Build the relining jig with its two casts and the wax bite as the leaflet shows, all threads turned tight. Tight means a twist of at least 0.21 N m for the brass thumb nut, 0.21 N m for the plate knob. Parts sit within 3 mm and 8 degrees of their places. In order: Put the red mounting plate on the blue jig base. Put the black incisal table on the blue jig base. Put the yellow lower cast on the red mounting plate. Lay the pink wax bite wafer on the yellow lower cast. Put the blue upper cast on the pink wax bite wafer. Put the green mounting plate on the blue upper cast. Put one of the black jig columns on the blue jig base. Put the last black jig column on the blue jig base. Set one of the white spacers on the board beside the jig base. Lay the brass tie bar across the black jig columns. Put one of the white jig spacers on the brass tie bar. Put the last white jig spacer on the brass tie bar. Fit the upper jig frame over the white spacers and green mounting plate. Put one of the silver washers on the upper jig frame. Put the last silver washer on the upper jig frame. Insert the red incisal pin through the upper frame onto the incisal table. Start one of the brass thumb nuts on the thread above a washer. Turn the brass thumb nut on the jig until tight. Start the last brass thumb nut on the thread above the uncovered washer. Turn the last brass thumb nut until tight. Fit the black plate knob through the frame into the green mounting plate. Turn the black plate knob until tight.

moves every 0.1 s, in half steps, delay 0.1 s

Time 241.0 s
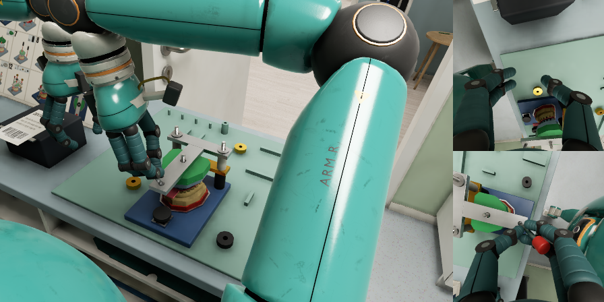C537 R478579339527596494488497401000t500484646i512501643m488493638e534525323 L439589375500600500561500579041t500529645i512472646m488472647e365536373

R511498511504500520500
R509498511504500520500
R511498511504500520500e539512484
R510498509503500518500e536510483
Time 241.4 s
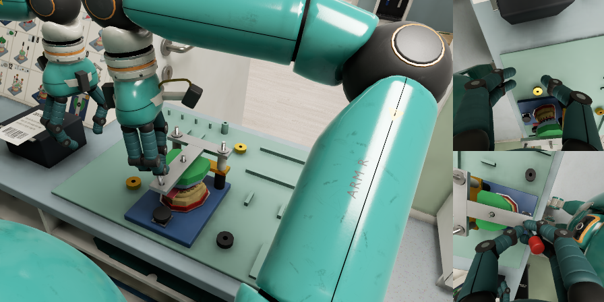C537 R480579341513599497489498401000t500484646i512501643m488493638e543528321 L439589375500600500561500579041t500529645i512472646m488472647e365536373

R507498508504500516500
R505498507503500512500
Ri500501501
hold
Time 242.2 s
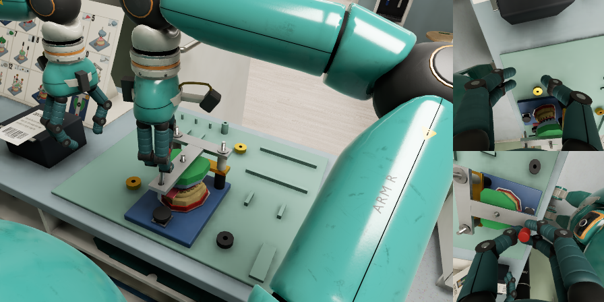C537 R481579343501600499489499401000t500484646i512502644m488493638e550531318 L439589375500600500561500579041t500529645i512472646m488472647e365536373

R498516494499500503500
R498516496
R499514498
R500512500
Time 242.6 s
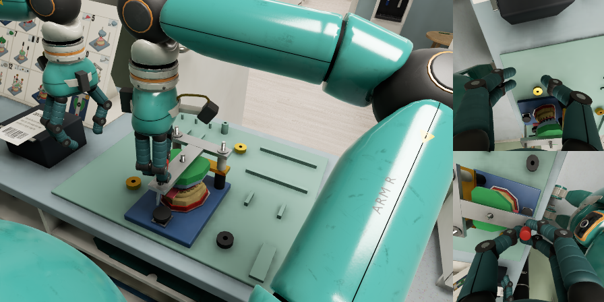C537 R480582342500600499489499401000t500484646i512503645m488493638e551533318 L439589375500600500561500579041t500529645i512472646m488472647e365536373

R500512500
R500508500
hold
hold
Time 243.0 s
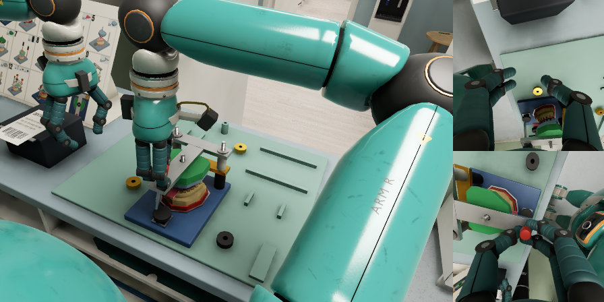C537 R480585342500600498489498401000t500484646i512503645m488492638e551534319 L439589375500600500561500579041t500529645i512472646m488472647e365536373

Ri500501499m500507504
hold
Ri500502499m500507504
Ri500500499m500507504
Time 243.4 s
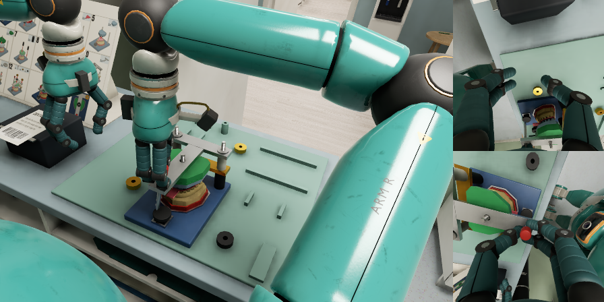C537 R480585342500600498489498401000t500484646i512504645m488497641e551534319 L439589375500600500561500579041t500529645i512472646m488472647e365536373

Rm500506503
hold
hold
hold
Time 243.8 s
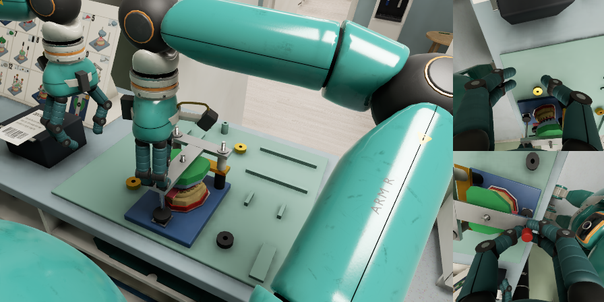C537 R480585342500600498489498401003t500484646i512505644m488504644e551534319 L439589375500600500561500579041t500529645i512472646m488472647e365536373

hold
hold
R498500501
hold
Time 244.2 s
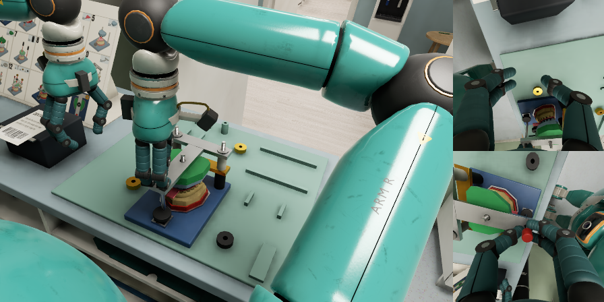C537 R480585342500600498489498401003t500484646i512505644m488504644e551534319 L439589375500600500561500579041t500529645i512472646m488472647e365536373

hold
hold
hold
Rt500495499i500505502m500505502
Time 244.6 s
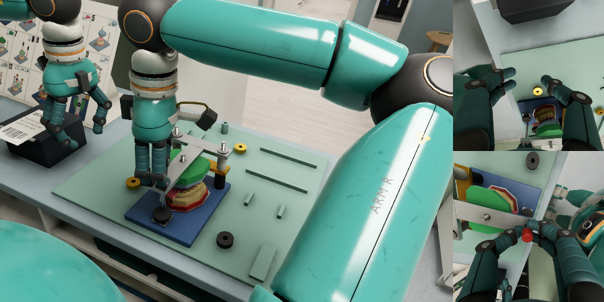C537 R480585342500600499489498401003t500484646i512505644m488504644e551534319 L439589375500600500561500579041t500529645i512472646m488472647e365536373

hold
Rt500496500i500504502
hold
hold
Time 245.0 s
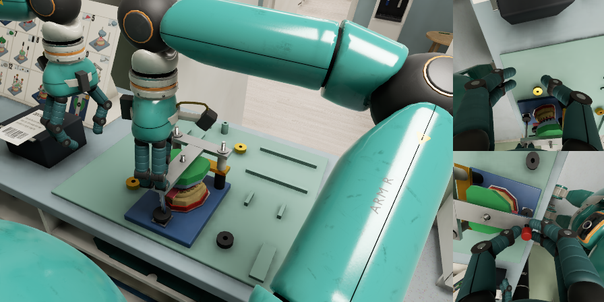C537 R480585342500600499489498401012t500480645i512509646m488509646e551534319 L439589375500600500561500579041t500529645i512472646m488472647e365536373

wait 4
R500490500501500497500
R498482501
R498486501
hold
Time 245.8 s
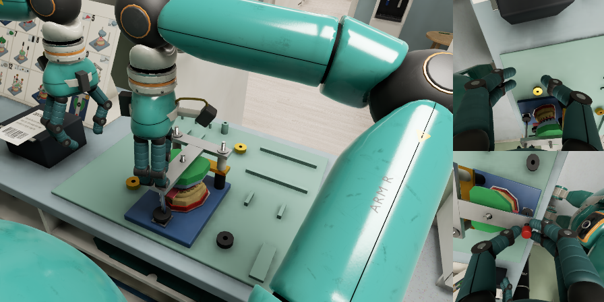C537 R480583342501600499489499401013t500479645i512509646m488509646e550533319 L439589375500600500561500579041t500529645i512472646m488472647e365536373

hold
Rt500504501i500493497m500493497
hold
Rt500505500i500494497
Rt500506500i500494497m500494497
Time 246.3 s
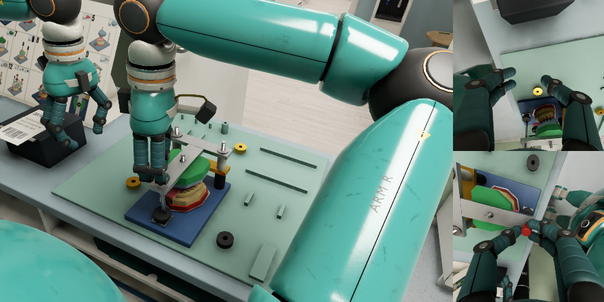C537 R480582342501600499489499401007t500481647i512505645m488505645e550533319 L439589375500600500561500579041t500529645i512472646m488472647e365536373

Ri500493497m500493497
Rt500507499i500493496m500492496
Rt500510497i500493496
Rt500512495i500493496
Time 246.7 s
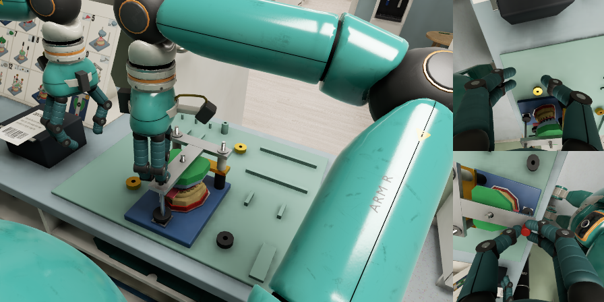C537 R480582342501600499489499401005t500481648i512503644m488503644e550533319 L439589375500600500561500579041t500529645i512472646m488472647e365536373

Rt500513495i500493496
hold
hold
R499496498505500502500
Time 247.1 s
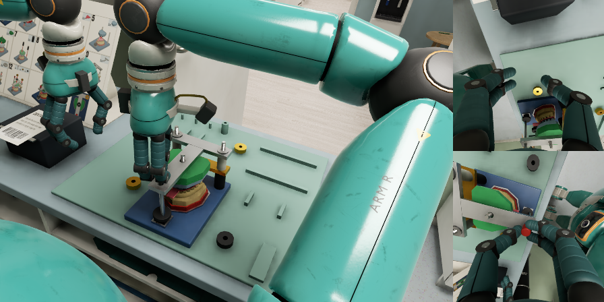C537 R480582342501600499489499401004t500482647i512503643m488503644e550533319 L439589375500600500561500579041t500529645i512472646m488472647e365536373

R501494497508500503500e511490485
R503496497510500504500
R503498497513500506500
hold
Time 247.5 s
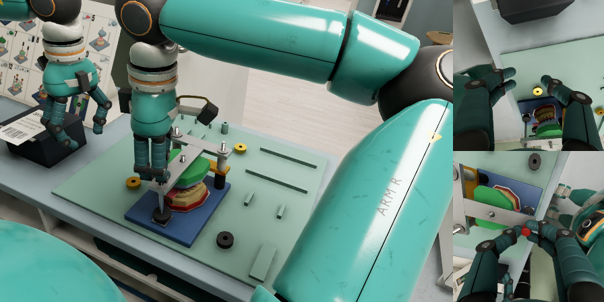C537 R480582342499600504489504401004t500482647i512503643m488503644e552531317 L439589375500600500561500579041t500529645i512472646m488472647e365536373

hold
hold
R501504502
R501506502
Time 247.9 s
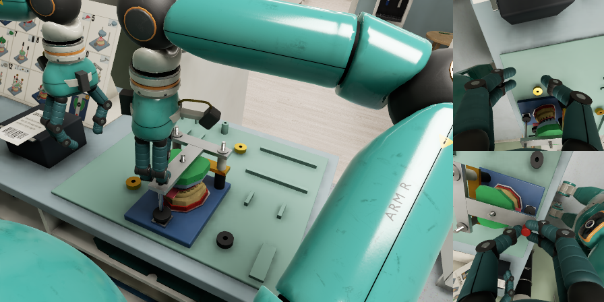C537 R480582342497600508489507401004t500482647i512503643m488503644e553531315 L439589375500600500561500579041t500529645i512472646m488472647e365536373

R500506500
hold
hold
hold
Rt500496498i500508503m500508503
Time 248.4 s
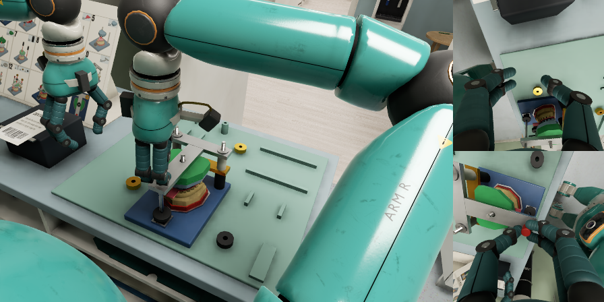C537 R480582342497600508489507401004t500482647i512503643m488503644e553532316 L439589375500600500561500579041t500529645i512472646m488472647e365536373

hold
Ri500508503m500508503
Rt500494500i500505502m500505502
Rt500493501i500500501m500500501
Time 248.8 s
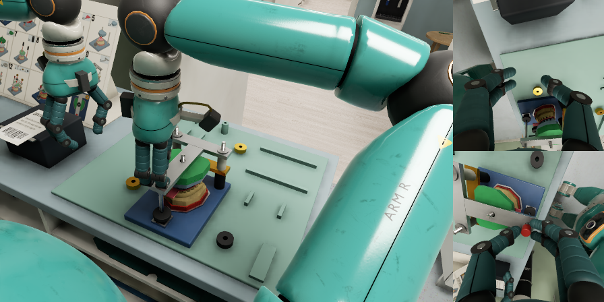C537 R480583342497600508489507401015t500479645i512511646m488511647e553532316 L439589375500600500561500579041t500529645i512472646m488472647e365536373

Rt500496500m500498499
Ri500498500m500497499
hold
Rt500501500
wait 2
R500480500 L512508497
